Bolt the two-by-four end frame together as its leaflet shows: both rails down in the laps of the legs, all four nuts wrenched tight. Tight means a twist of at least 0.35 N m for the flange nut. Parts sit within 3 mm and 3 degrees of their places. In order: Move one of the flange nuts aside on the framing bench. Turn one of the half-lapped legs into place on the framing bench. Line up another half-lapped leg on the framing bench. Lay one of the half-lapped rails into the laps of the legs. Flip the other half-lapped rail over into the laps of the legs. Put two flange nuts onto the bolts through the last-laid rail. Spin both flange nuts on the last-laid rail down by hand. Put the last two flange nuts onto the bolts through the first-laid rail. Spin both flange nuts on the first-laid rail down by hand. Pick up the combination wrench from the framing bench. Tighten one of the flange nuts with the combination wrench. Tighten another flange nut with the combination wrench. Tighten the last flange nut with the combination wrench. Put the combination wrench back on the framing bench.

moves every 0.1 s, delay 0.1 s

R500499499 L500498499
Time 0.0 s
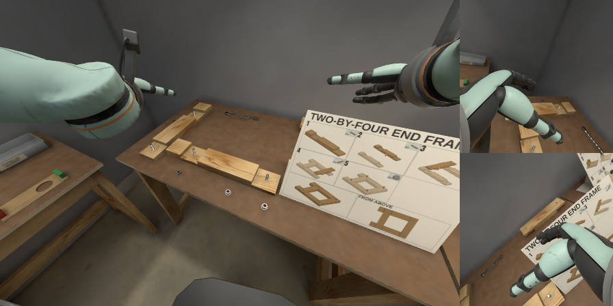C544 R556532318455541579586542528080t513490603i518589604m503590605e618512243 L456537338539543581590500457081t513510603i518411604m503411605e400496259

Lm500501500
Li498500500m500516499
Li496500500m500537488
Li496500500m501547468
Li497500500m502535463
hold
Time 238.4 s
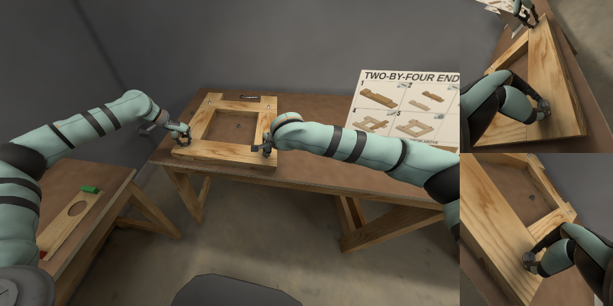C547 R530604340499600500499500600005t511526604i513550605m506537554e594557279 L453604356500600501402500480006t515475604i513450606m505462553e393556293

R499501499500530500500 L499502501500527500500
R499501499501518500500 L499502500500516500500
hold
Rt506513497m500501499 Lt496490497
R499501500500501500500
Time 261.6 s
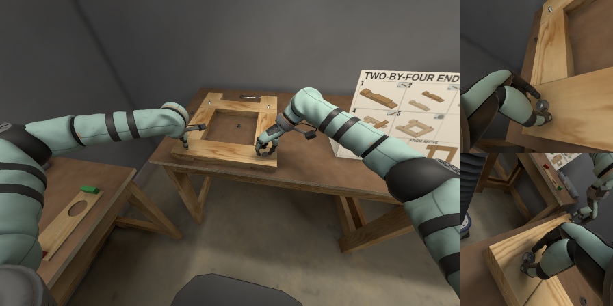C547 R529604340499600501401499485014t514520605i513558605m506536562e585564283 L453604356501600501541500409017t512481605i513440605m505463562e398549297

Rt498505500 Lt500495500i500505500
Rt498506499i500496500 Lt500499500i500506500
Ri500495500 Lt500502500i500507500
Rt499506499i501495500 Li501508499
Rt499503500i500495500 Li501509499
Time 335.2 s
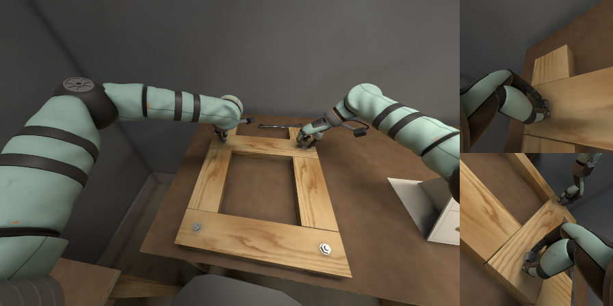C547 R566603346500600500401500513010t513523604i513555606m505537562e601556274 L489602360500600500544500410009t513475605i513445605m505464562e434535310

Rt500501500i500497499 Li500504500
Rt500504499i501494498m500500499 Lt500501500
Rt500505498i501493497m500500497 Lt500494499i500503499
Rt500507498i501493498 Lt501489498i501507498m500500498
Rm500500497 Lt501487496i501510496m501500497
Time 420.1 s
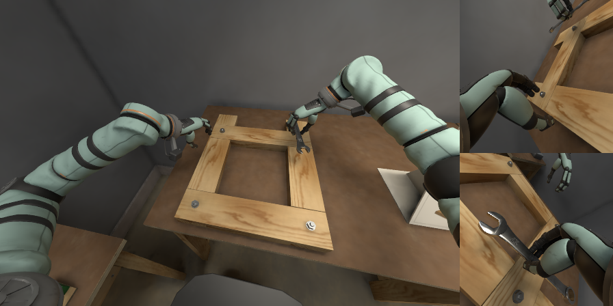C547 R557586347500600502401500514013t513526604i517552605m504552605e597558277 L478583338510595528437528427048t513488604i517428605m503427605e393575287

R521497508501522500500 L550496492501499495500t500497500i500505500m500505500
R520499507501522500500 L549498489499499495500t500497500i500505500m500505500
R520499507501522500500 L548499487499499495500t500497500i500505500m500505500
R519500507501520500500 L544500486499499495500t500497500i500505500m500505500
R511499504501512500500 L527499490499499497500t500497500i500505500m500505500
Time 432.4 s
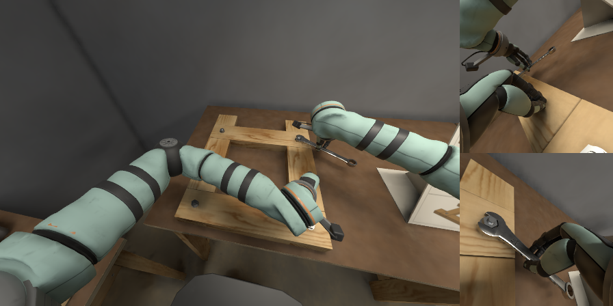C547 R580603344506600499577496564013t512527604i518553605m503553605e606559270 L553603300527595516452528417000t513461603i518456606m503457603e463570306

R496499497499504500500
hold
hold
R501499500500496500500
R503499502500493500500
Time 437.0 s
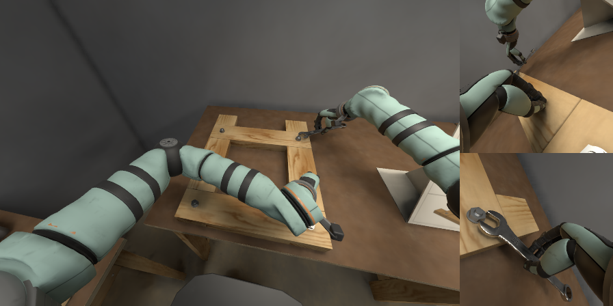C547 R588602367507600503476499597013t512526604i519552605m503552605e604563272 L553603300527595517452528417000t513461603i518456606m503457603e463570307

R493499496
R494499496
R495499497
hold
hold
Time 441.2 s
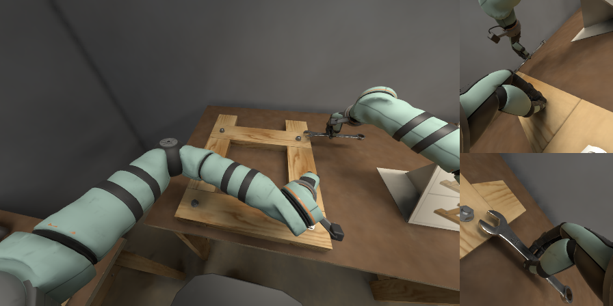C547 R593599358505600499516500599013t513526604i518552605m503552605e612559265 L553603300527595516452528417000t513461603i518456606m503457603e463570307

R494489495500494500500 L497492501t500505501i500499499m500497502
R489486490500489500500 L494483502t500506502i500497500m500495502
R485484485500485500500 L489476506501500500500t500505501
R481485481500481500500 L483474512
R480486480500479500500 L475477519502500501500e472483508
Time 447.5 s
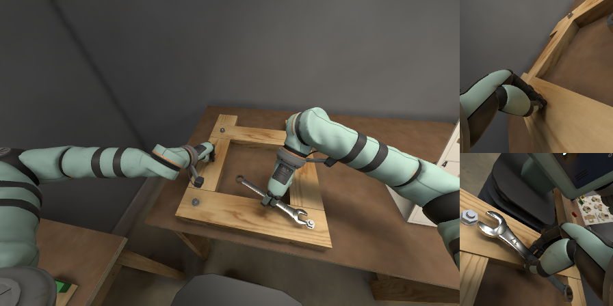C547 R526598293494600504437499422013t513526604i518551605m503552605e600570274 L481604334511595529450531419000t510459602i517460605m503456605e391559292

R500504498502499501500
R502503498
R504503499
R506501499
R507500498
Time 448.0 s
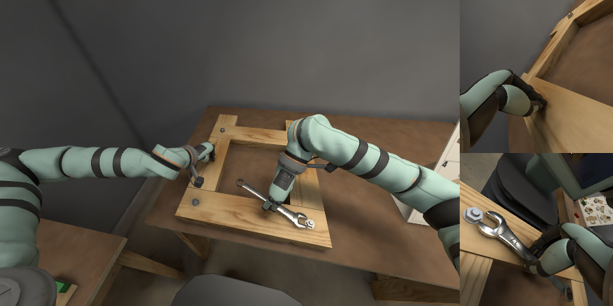C547 R527601292492599507439500421013t513526604i518552605m503552605e601572272 L481604334511595529450531419000t510459602i517460605m503456605e391559292

R507499498
R507499498
R507499498
R506499498
R504499499
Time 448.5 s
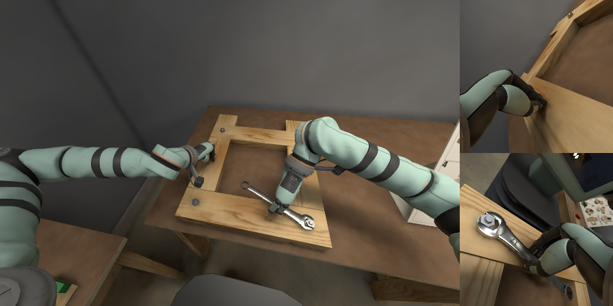C547 R530602290492599507439500421013t513526604i518551605m503552605e605572269 L481604334511595529450531419000t510459602i517460605m503456605e391559292

R503499500
hold
hold
R502499501500503500500t503513496
R504499503500506499500
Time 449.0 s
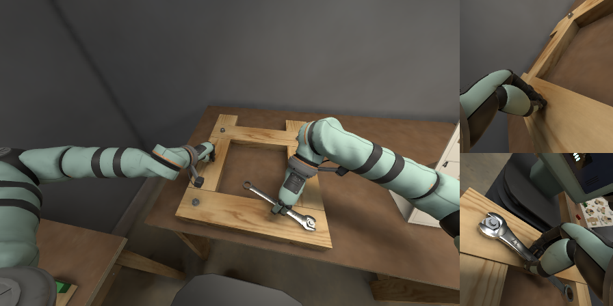C547 R532602290492599507439500421013t512526604i518551605m503552605e606572268 L481604334512595529450531419000t510459602i517460605m503456605e391559291

R506500506499511499500
R508500508499515500500
R509500509499517499500
R510500509499518499500
R510499508500518500500
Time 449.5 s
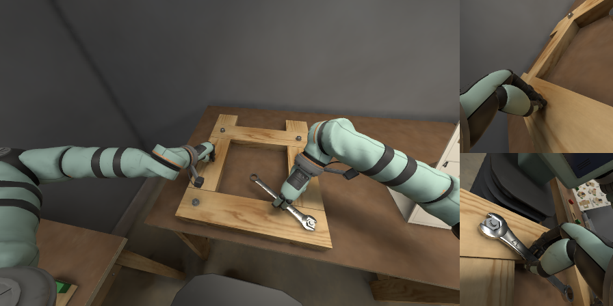C547 R535602293495600507423500437013t511526604i518552605m503552605e610572265 L481604334512595529450531419000t510459602i517460605m503456605e391559291

R511499507500518500500t505513496
R511500506499518499500
R511500506499518499500
R512499505499517500500
R511500504499516500500
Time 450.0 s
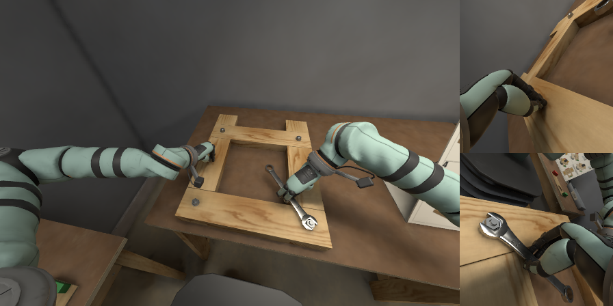C547 R540602297498600508406501467013t512526604i518552605m503552605e616572258 L481604334511595529450531419000t510459602i517460605m503456605e391559291

R508500503499513500500
R505499501500508500500
R502499501500504500500
hold
R500499500
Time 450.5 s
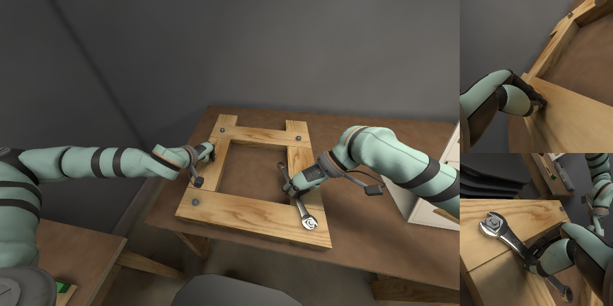C547 R544602298499600507401500486013t513526604i518552605m503552605e619572253 L481604334511595529450531419000t510459602i517460605m503456605e391559291

hold
hold
R502499500500503500500
R504499501500506500500
R507499501499510500500
R510499501499514500500
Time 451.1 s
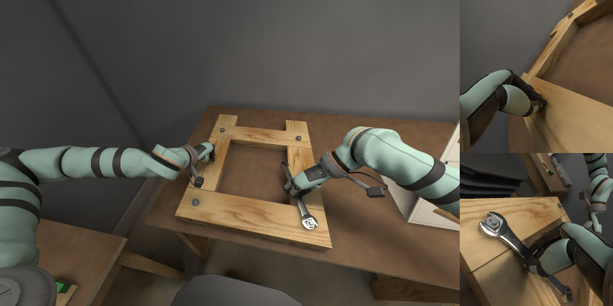C547 R545602298500600507400500490013t513526604i518552605m503552605e620571252 L481604334511595529450531419000t510459602i517460605m503456605e391559291

R511499501500516499500
R510499500500516500500e508500485
R508499500500513500500
R505500500500508500500
R502499500500504500500
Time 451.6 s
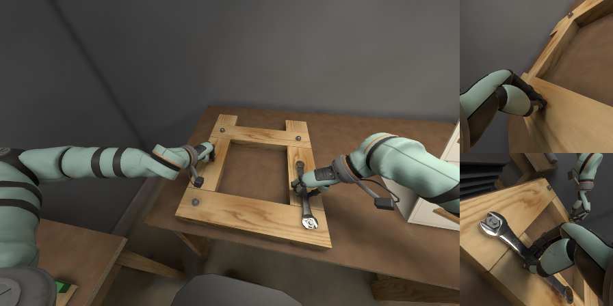C547 R551602299502600507402501519013t513526604i518552605m503552605e624570245 L481604334511595530450531419000t510459602i517460605m503456605e391559291

hold
hold
R499499501
R498499501499499500500
R498499501500498500500
hold
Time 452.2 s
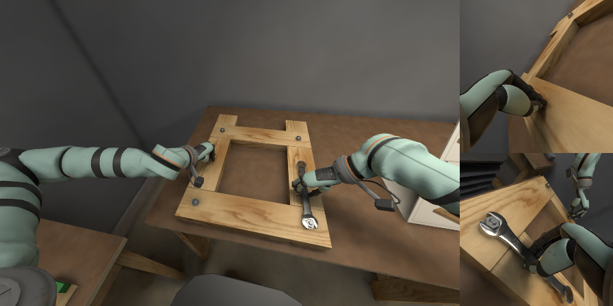C547 R551602299502600506402500520013t513526604i518552605m503552605e625570245 L481604334511595530450531419000t510459602i517460605m503456605e391559292

R499499503
R499499505
R498499509
R498498512
R498498513
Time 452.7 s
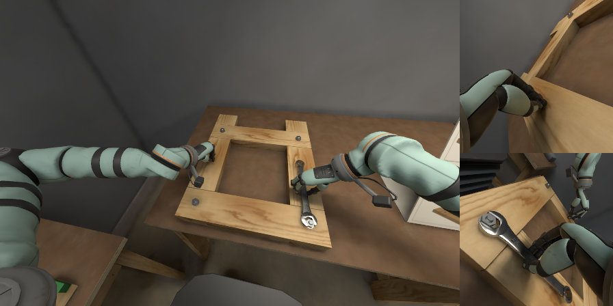C547 R550602301502600507402500519013t514526604i518552605m503552605e624571246 L481604334511595530450531419000t510459602i517460605m503456605e391559292

R498497513
R499493510t501513496
R499489507
R499492504
hold
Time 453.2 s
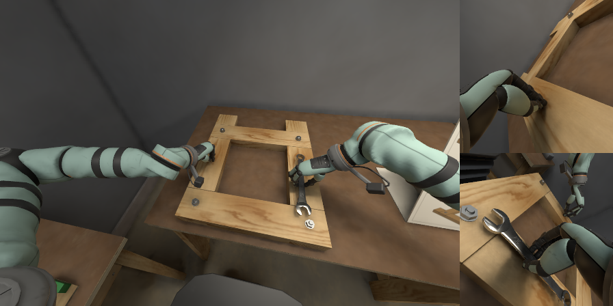C547 R550600306502600507402500519013t514526604i518552605m503551605e622570251 L481604334511595530450531419000t510459602i517460605m503456605e391559292

hold
hold
hold
hold
R499499502
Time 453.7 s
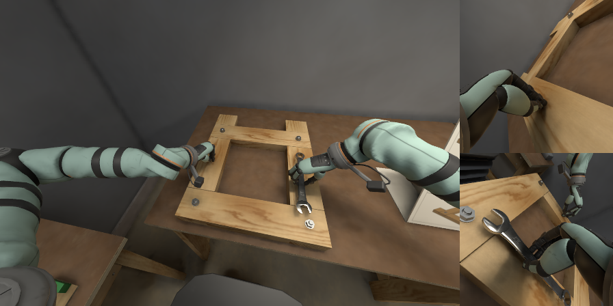C547 R550599307502600507402500519013t514526604i518552605m503551605e621569251 L481604334511595530450531419000t510459602i517460605m503456605e391559292

hold
hold
hold
R497499499500496500500t499513496m501497499
R493499497500491500500
R488499495500485500500
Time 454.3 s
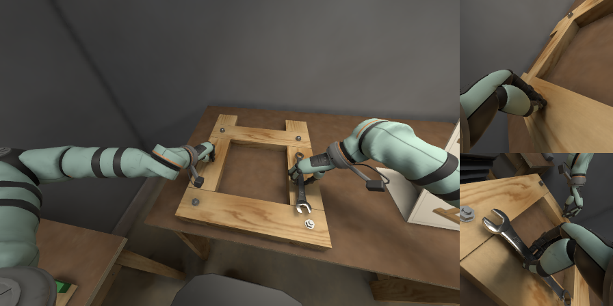C547 R550599307502600507402500518013t514526604i518552605m503551605e621569252 L481604334511595530450531419000t510459602i517460605m503456605e391559292

R484498492500480500500
R481498490501477500500
R481498490501476500500
R481497490500476500500
R481497490500476500500
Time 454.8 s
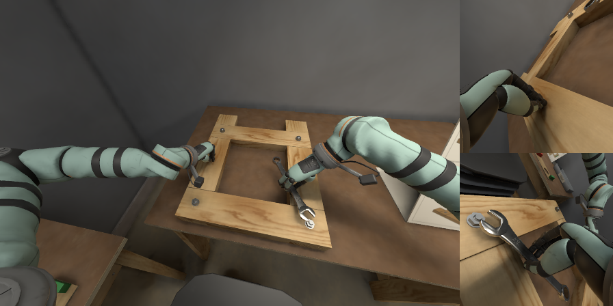C547 R541599302499600508402500479013t512526604i518552605m504553606e615571259 L481604334511595530450531419000t510459602i517460605m503456605e391559292

R481498490501476501500
R481498490501476501500
R481498490500476500500t502512496i499492497m500495498
R482498491500478500500
R487498493500484500500
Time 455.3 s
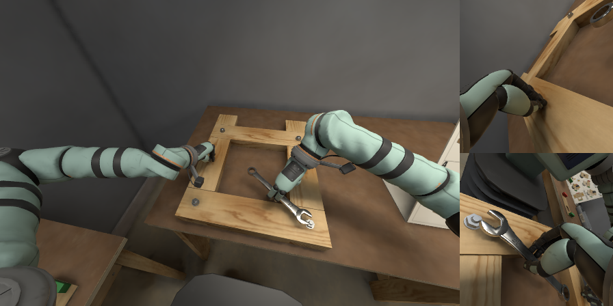C547 R530598296494600508423500437013t512526604i518552605m504553606e606570269 L481604334511595530450531419000t510459602i517460605m503456605e391559292

R492498496500489500500
R496499499
R499499500500499500500
hold
hold
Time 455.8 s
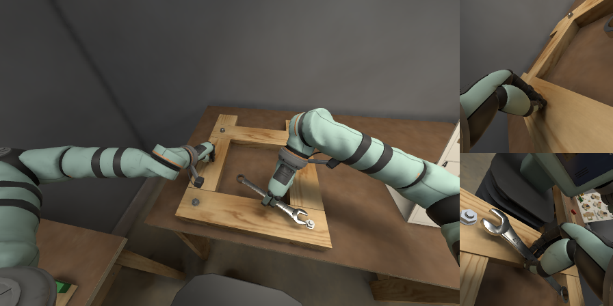C547 R526598293493599507435501424013t513526604i518552605m504552606e601570273 L481604334511595530450531419000t510459602i517460605m503456605e391559291

R501502501501500502500
R501504502502500504500
R502505502503501505500
R502505501503501504500
R503504500501500503500
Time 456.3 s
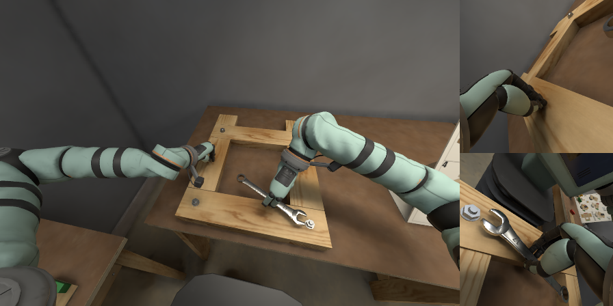C547 R526600294488599510435500424013t513526604i518552605m504552606e603573271 L481604334511595530450531419000t510459602i517460605m503456605e391559291

R504504499
R506502498500500500500
R507500498
R507500497
R507500497
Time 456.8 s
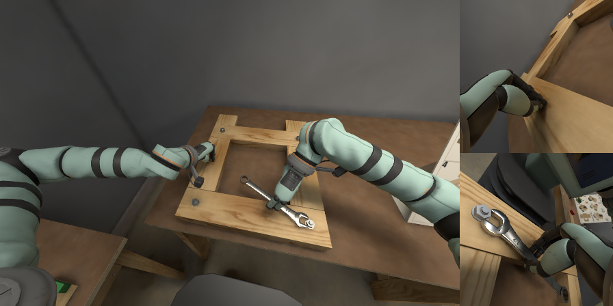C547 R529602293485598512435499424013t512526604i518552605m504552605e606575267 L481604334511595530450531419000t510459602i517460605m503456605e391559291

R507500497t504512496
R507499498t501508498i500494499m500496499
R504500499t501503499
R502500499
Rt501501500
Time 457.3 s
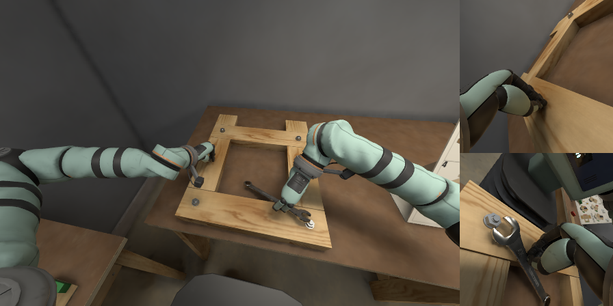C547 R532602291485598512435499424000t513536601i518545603m504547604e608575265 L481604334511595530450531419000t510459602i517460605m503456605e391559292

Rt500497501i500500501
R500499501t500498501
Rt500500501i500499500 L499508502t503498499i500502499m500502499
Rt501502500i500497499m500499500 L500503502t503509502i500491501m500494500
R500498500t501504499i500497498m500498500 L501495503t503520502i500483501m500490500
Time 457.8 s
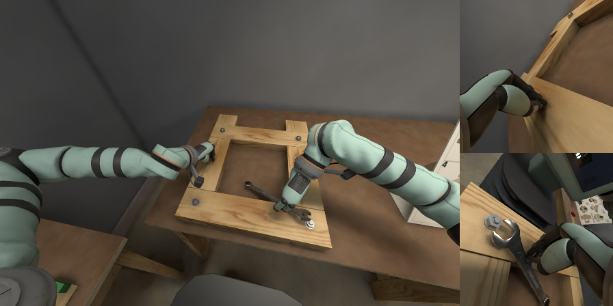C547 R533601291485598512435499424000t513534602i518545605m504546604e609574265 L481604334511595529450531419000t510459602i518460605m503456605e391559291

R499497500t501505498i500496498 L501491502t503522502i501485500m500487500
R499497499t500498502i500499501m499499501 L501493499t502519501i500486499m500489500
Ri500500502m499498502 Lt501513500
Rt500499502i500498501m500498501 Lt500508500
Rt500502501i500497500m500497500 Lt500504501
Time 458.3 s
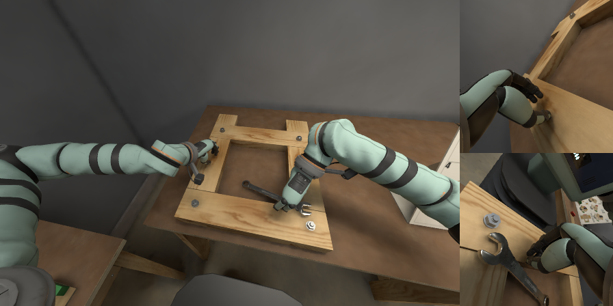C547 R532601290486598511435499424000t513534603i518544605m503544604e609574263 L481601334511595528450530419024t513480604i518443605m503442605e391557290

Rt500502500i500498500m500499500 L500499500
Rt501506498i499495498m500497499 Lt500501501
R500498499t501511495i499491496m500496498 L500500498t500500501
R500498498t501511496 L499503496501500500500t499499500
R501496497t501503499i500497499m500499500 L499499497
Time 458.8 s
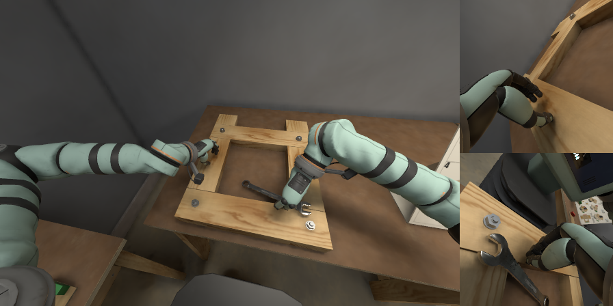C547 R532601290485598511435499424000t512535604i518542605m503541605e609574264 L481601334511595528450530419031t513483605i518440605m503440605e391557291

R501493498 L502488500t500501500
R501488500t501502499 L508476503500501500500t500501500
R502483499501501500500i499497499 L516470505499502499500t500499500
R507480500501503500500 L525470505499503499500
R515479503502505499500 L535473504500503498500
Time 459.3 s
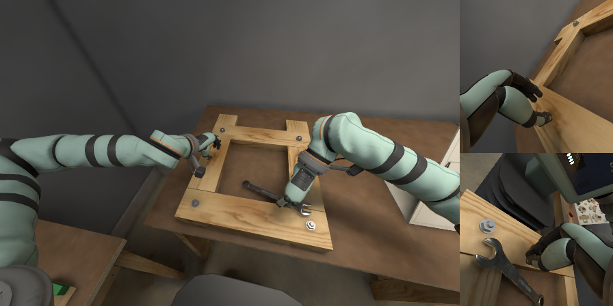C547 R533596290486598512434500424000t512535604i518542605m503541605e610570264 L485593335512595528449530420030t512482605i518440605m503440605e394553293

R524480505503508499500 L542478499501504497500
R533484507504512499500 L544485491502504497500e534502521
R540489508504515498500 L543492482500504498500
R544492509505517497500 L541497473495505499500
R546493511505518497500 L537502468489505501500
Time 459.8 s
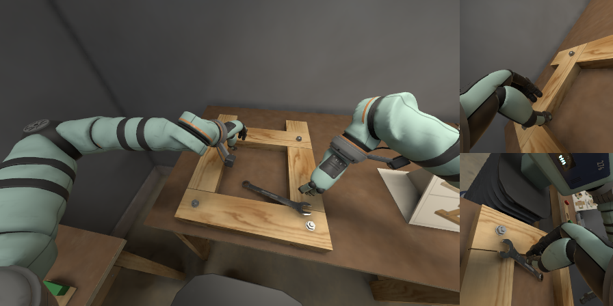C547 R548587294491598520421505439000t512535604i518542605m503541605e620562255 L507584332518595527444532424029t513482605i518440605m503440605e411552304

R547495512504518498500 L533506466484506504500
R546497511504518498500 L530508466479506507500
R546498511503518498500 L526510466474506509500
R543499511502516498500 L523511467472506510500
R535500509502514499500 L520512470474506510500
